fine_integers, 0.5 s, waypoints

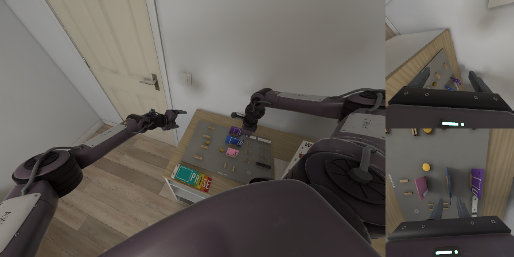R 392 -494 120, 0 0 -100, 70 -72 0, 32. L 622 -196 184, 23 -80 -55, 5 -56 83, 97. Base. Head -26 52. Camera 125 -37 754, 56 -27 -79, -44 -90 0
39213,-49357,11996,-29101,-11799,-14,3187,62166,-19639,18398,21586,1903,2276,9652,0,0,0,-4503,8989

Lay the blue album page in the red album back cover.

39173,-49557,8805,-29102,-11796,-17,3187,62166,-19632,18400,21582,1904,2276,9652,-1,-1,2,-4499,8989
